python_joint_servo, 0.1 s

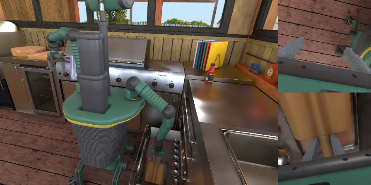R joints 109 110 11 90 30 -23 38, 50 -420 67, -1 0 -100, -2 100 0, 30. L joints 19 -10 -50 111 -8 76 -67, 136 498 770, 0 0 -100, 0 -100 0, 110. Torso joints 377. Base. Camera -933 -470 1154, 89 21 -41, 24 -97 3
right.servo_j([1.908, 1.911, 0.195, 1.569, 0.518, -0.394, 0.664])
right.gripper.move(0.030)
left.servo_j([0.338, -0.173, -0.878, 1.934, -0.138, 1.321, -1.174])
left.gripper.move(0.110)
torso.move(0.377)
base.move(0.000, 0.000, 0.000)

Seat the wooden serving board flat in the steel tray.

right.servo_j([1.900, 1.988, 0.188, 1.467, 0.511, -0.374, 0.663])
right.gripper.move(0.000)
left.servo_j([0.338, -0.172, -0.878, 1.935, -0.138, 1.320, -1.174])
